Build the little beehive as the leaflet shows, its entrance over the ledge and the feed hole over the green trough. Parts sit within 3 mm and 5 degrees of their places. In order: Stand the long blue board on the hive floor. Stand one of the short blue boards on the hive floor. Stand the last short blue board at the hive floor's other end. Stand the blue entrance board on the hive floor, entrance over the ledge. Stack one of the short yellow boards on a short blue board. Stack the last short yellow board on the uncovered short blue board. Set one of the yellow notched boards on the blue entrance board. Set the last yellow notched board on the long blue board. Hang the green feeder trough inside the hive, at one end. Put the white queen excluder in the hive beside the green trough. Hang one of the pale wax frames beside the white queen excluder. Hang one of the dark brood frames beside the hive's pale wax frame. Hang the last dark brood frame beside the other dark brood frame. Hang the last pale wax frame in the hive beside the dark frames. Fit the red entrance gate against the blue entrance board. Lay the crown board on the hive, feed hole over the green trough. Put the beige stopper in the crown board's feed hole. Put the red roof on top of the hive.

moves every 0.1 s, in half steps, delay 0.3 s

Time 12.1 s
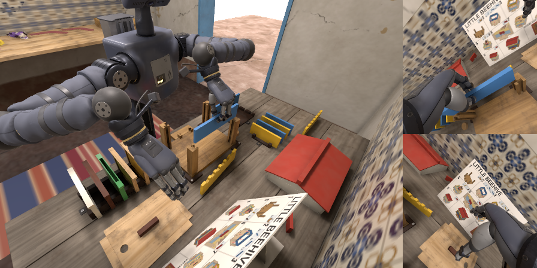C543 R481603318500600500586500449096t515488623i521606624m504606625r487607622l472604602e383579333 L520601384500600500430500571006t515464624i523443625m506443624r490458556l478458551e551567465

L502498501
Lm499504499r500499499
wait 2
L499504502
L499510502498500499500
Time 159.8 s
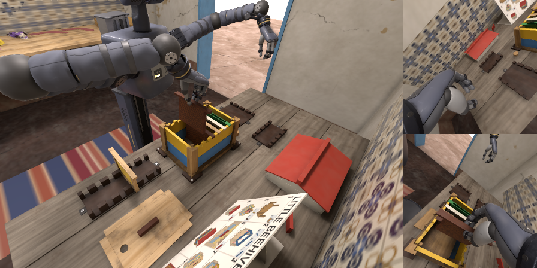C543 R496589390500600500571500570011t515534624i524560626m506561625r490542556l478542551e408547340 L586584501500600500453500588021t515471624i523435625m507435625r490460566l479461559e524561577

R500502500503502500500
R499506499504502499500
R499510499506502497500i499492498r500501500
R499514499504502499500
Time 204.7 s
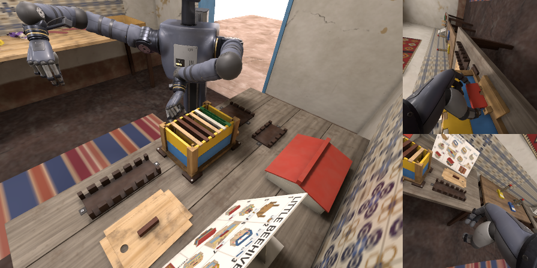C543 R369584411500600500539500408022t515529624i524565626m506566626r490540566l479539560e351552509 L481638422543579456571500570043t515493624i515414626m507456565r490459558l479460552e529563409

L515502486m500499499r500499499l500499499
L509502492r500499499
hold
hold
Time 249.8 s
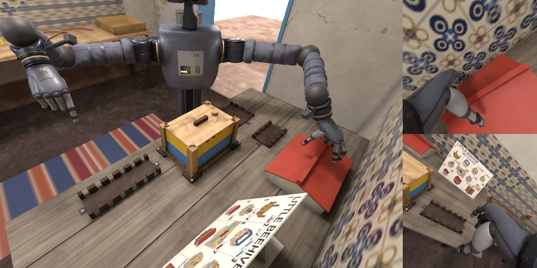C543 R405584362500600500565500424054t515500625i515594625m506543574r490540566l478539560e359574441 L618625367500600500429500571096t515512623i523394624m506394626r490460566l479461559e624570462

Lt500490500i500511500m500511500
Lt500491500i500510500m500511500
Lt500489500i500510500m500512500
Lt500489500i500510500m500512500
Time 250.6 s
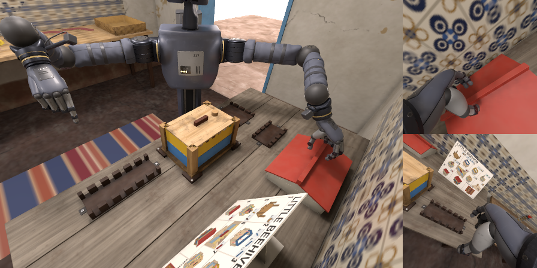C543 R405584362500600500565500424054t515500625i515594625m506543574r490540566l478539560e359574441 L618625367500600500429500571045t515483625i523422626m506422626r490460566l479461559e624570462

Lt500497500
Lt500494499i500504499m500504499
Lt501481496i499509498m500509497r500500497l500500498
Lt500500501i500499500m501500500r501500500l500500501
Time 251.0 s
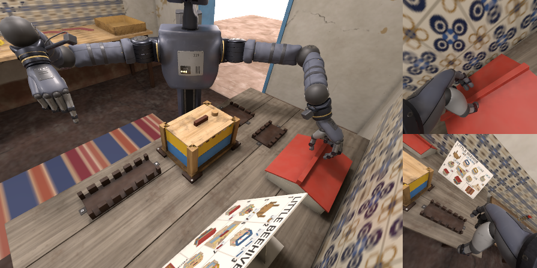C543 R405584362500600500565500424054t515500625i515594625m506543574r490540566l478539560e359574441 L618625367500600500429500571037t515479624i523428626m506428626r490460566l479461559e624570462

Lt499506501i501497501l500500501
hold
hold
Lt500501500
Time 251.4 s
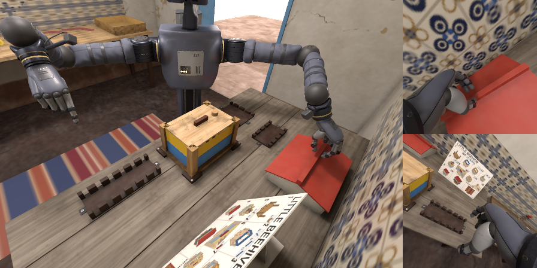C543 R405584362500600500565500424054t515500625i515594625m506543574r490540566l478539560e359574441 L618625367500600500429500571029t515474624i523430625m507430625r490460566l479461560e624570462

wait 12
L500504500
L500508500
L500518500
L500526500
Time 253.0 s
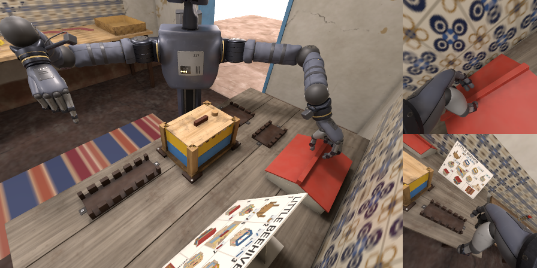C543 R405584362500600500565500424054t515500625i515594625m506543574r490540566l478539560e359574441 L618626367500600500429500571034t515478624i524429625m507429625r491460566l479461560e624570462

L501530498
L501528498
L500520500
L500510502
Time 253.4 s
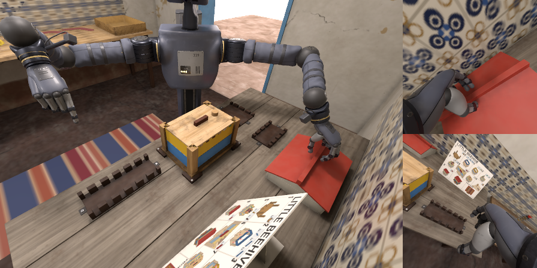C543 R405584362500600500565500424054t515500625i515594625m506543574r490540566l478539560e359574441 L618631367500600500429500571034t515478624i524429625m507429625r491460566l479461560e624572462

hold
L500500500
Lt500496500i500505500m500504500
Lt500495500m500505500
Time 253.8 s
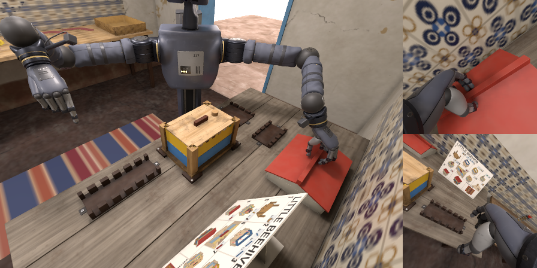C543 R405584362500600500565500424054t515500625i515594625m506543574r490540566l478539560e359574441 L618634367500600500429500571034t515478624i524429625m507429625r491460566l479461560e624573462

Li500506500m500505500
Lt500496500i500506500m500505500
Lt500496500i500506500m500505500
Lt500496500i500506500m500505500
Lt500496500i500501500m500505500
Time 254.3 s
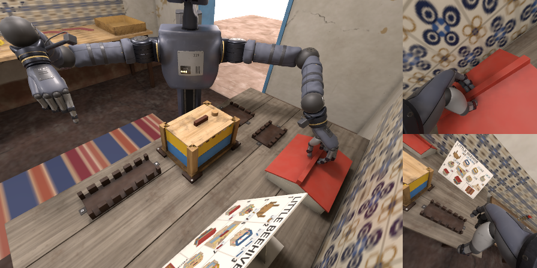C543 R405584362500600500565500424054t515500625i515594625m506543574r490540566l478539560e359574441 L618634367500600500429500571024t515473624i524435626m507434625r491460566l479461560e624573461

Lt500496500m499500500
Lt500496500
Lt501495498i499506498m500504498
Lt502484494i498512496m500511496r499500498l500500498
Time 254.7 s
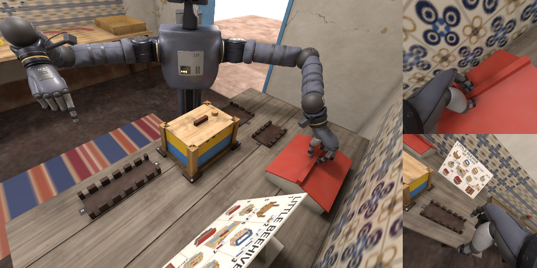C543 R405584362500600500565500424054t515500625i515594625m506543574r490540566l478539560e359574441 L618634367500600500429500571014t515469624i524439626m507439626r491460566l479461560e624573461

Lt503474489i497517494m499515494r500500497
L500498500t503471488i497516494m499514494r500500497l501500497
L500490500r500500497
L499474502t504471487r500500497l501499497
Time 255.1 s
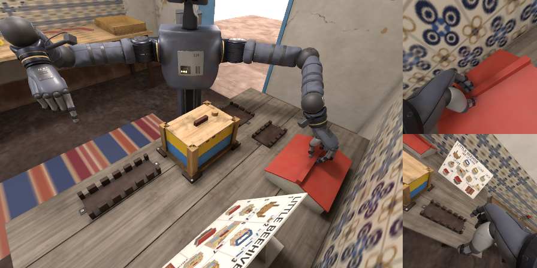C543 R405584362500600500565500424054t515500625i515594625m506543574r490540566l478539560e359574441 L618634367500600500429500571011t515467624i524441625m506441625r490460564l479461558e624573461

L488444503r500500497
L475418506m499514493r500500497l500500498e499472502
L454406513i497516494r500499497l500500498
L437408519
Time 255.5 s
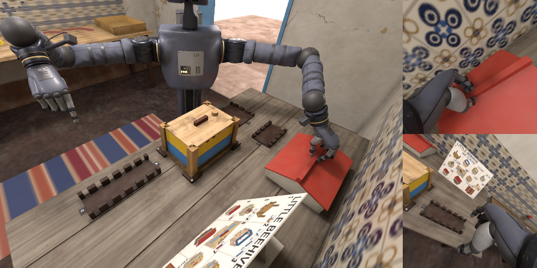C543 R406584362500600501565501424054t515500625i515594625m506543574r490540566l478539560e359574441 L618629367500600500429500570010t515466624i524441625m507441625r490460560l479460555e624572462

L429416521r500499498l500499498
L428422519
L426422519
L425422522r499499499l500499499
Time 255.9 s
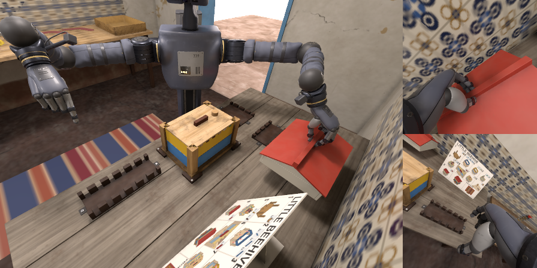C543 R405584362500600501565500424054t515500625i515594625m506543574r490540566l478539560e360575441 L605609370500600499429501571010t515466624i524441626m508441625r491459558l479460553e624566462

L421424523e481460472
L417432524e478460468
L409450525r500498499e473462463
L404472527e470468458
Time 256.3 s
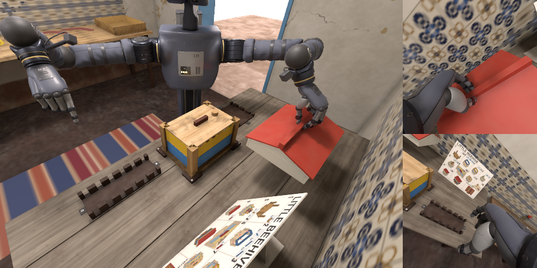C543 R406584362500600501565501424054t515500625i515594625m506543574r490540566l478539560e360574441 L589593375500600499429501571010t515466624i524441626m508441625r490458556l478458551e620559456

L399486526e465468455
L398494528e456458455
L396496531e448438463
L396496529e437422470
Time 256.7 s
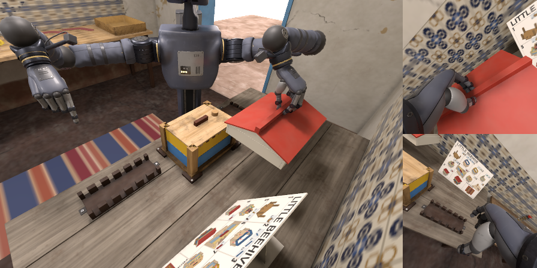C543 R405584362500600501565501424054t515500625i515594625m506543574r490540566l478539560e360574441 L568586381500600499429501571010t515466624i524441626m508441625r490457556l478458551e614551447

L398496530e431426469
L406498528e432440471
L443498518e455464484
hold
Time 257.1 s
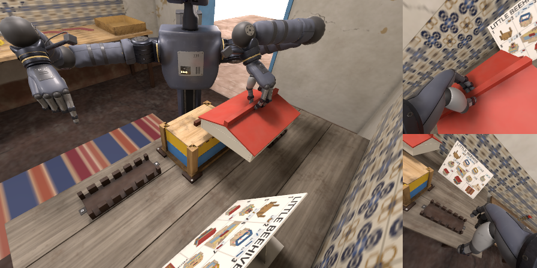C543 R405584362500600500565500424054t515500625i515594625m506543574r490540566l478539560e360574441 L545586387500600499429501571010t515466624i524441626m508441625r490457555l478458551e600536440

L502496500t504472488m497515492
hold
L494498501
L456496513e465482484
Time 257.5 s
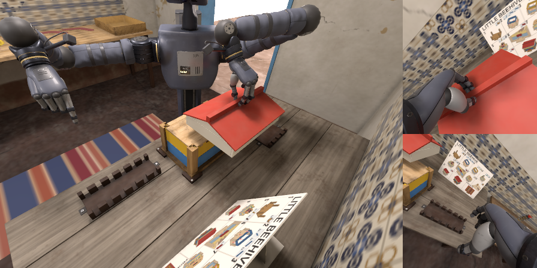C543 R405584362500600501565500424054t515500625i515594625m506543574r490540566l478539560e360574441 L538586389500600500429500571010t515466624i524441626m507441625r490457555l478458551e594532437

L415496524500502500500m501513493e428454480
L396496529e406448477
L396496531e405464473
L406498528e414480475
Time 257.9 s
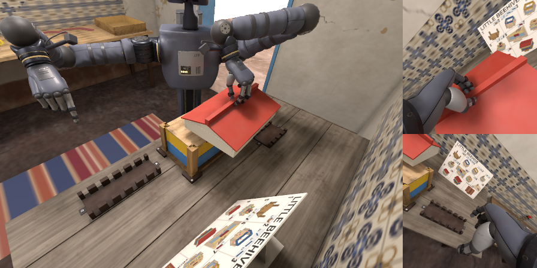C543 R406584362500600500565501424054t515500625i515594625m506543574r490540566l478539560e360574441 L529586392500600500430500571010t515466624i524441626m505441625r490457556l478458551e587527435

L421504523e423488479
L450518514e448498481
L477530507e474508484
L495522503e490508492
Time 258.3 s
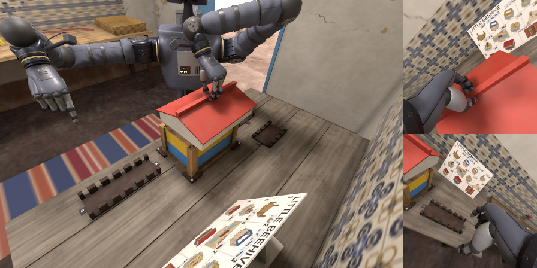C543 R405584362500600501565501424054t515500625i515594625m506543574r490540566l478539560e360574441 L508587398500600500430501571010t516466624i524441626m507441625r490457556l478458551e567521429

hold
hold
L500496502
hold
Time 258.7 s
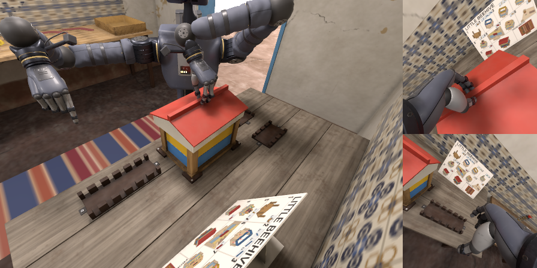C543 R405584362500600501565501424054t515500625i515594625m506543574r490540566l478539560e360574441 L504592398500600500430500571010t516466624i524441626m507441625r490457556l478458551e563523427

hold
L500500500500502500500
L502502501498504500500t502472487
L502502501
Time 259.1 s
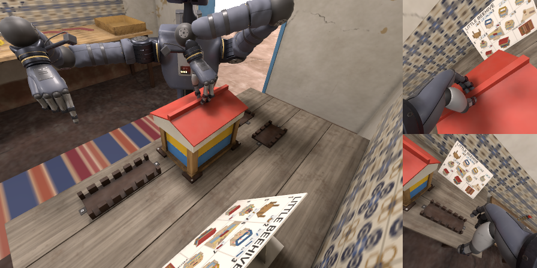C543 R405584362500600500565500424054t515500625i515594625m506543574r490540566l478539560e360574441 L504592399500600500430500571010t516466624i524441626m507441625r490457556l478458551e563523427

L500502502498502499500
L500502502498502499500
hold
hold
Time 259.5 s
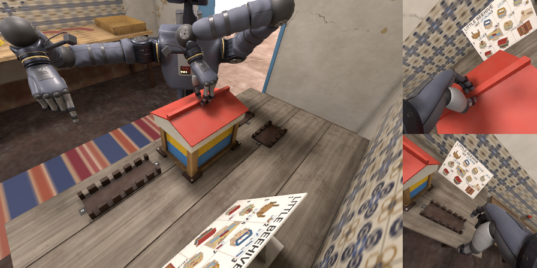C543 R405584362500600500565500424054t515500625i515594625m506543574r490540566l478539560e360574441 L505593399500600498431501573010t515466624i524441626m507441625r490457556l478458551e564523427

hold
hold
L500496502
hold
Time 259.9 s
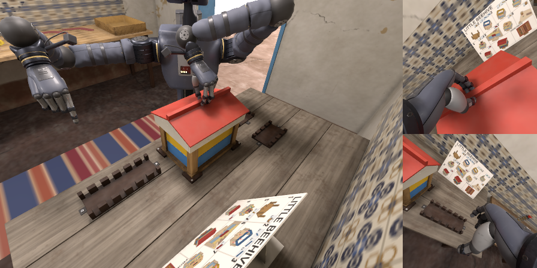C543 R405584362500600500565500424054t515500625i515594625m506543574r490540566l478539560e360574441 L505593399500600498432502573010t514466624i524441626m507441625r490457556l478458551e564523427

hold
L500496502500498500500
L500494502498496500500
L498494500498496500500
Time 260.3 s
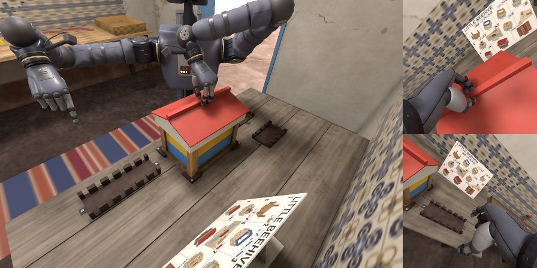C543 R405584362500600501565500424054t515500625i515594625m506543574r490540566l478539560e360574441 L505593399500600498432502573010t514466624i524441626m507441625r490457556l478458551e564523427

L498496500500496500500
L500498500500496500500
hold
hold
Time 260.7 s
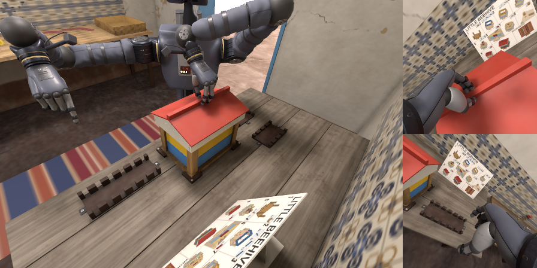C543 R405584362500600500565500424054t515500625i515594625m506543574r490540566l478539560e360574441 L504593399500600497430502571010t514466624i524441626m507441625r490457556l478458551e563522427

L500496502t504472488i498515494m499514493
hold
L500500502
L500506502
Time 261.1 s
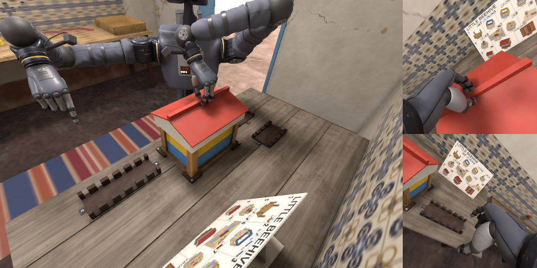C543 R405584362500600501565500424054t515500625i515594625m506543574r490540566l478539560e360574441 L505593399500600497429502570010t515466624i524441626m507441625r490457556l478458551e563522427

L500508502
L500506500
L500508500
L500514502
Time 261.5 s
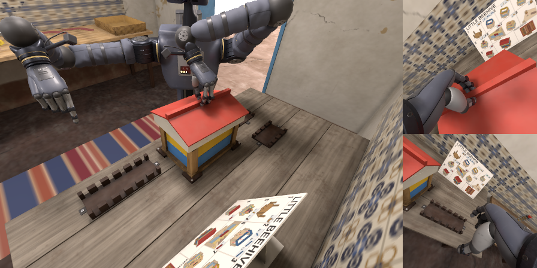C543 R405584362500600501565500424054t515500625i515594625m506543574r490540566l478539560e360574441 L505594399500600497429502570010t515466624i526442626m508441625r490457556l478458551e563523426

L500520502
L500526502
L500528500
L500528500
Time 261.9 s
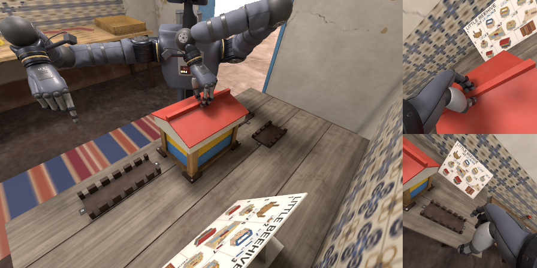C543 R405584362500600500565500424054t515500625i515594625m506543574r490540566l478539560e360574441 L504595399500600496429503570010t515466624i526442625m507441625r490457556l478458551e562524426

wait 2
L500524500
L500518502
L500508502
L500496500
L500484500
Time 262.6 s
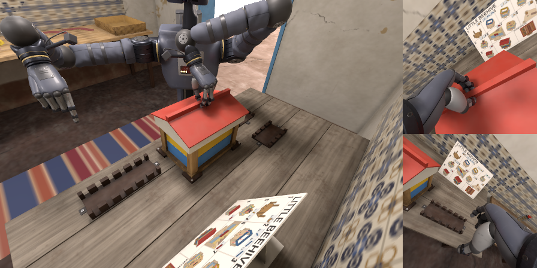C543 R405584363500600500565500424054t515500625i515594625m506543574r490540566l478539560e359574441 L504596399500600496429503570010t514466624i526442625m507441624r490457556l478458551e562524425

L500474502
L500476502
L500484502
hold
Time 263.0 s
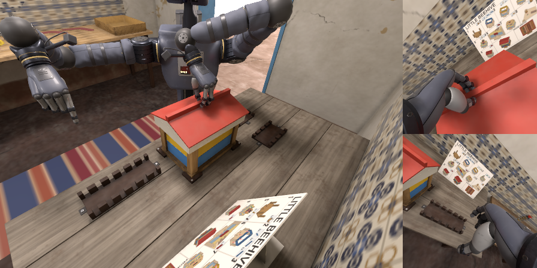C543 R405584362500600501565501424054t515500625i515594625m506543574r490540566l478539560e360574441 L504594399500600497429502570010t514466624i526442625m507441625r490457556l478458551e563523426

hold
hold
hold
L500498502500498500500
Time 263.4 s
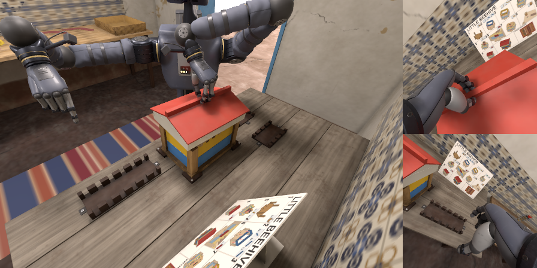C543 R405584362500600500565500424054t515500625i515594625m506543574r490540566l478539560e360574441 L504591399500600497429502570010t514466624i526442625m507441625r490457556l478458551e563522427

L500500500500494500500
L500502500500492498500
L502504500500490498500
L502504500
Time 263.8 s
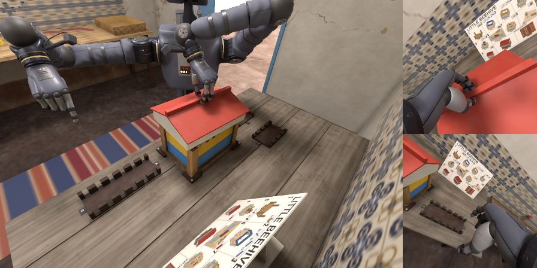C543 R405584362500600500565500424054t515500625i515594625m506543574r490540566l478539560e360574441 L505591399500600497428502569010t514466624i526442625m507441625r490457556l478458551e563522427

L500506502
L500510502
L500512500e493500497
L500514500e493500497
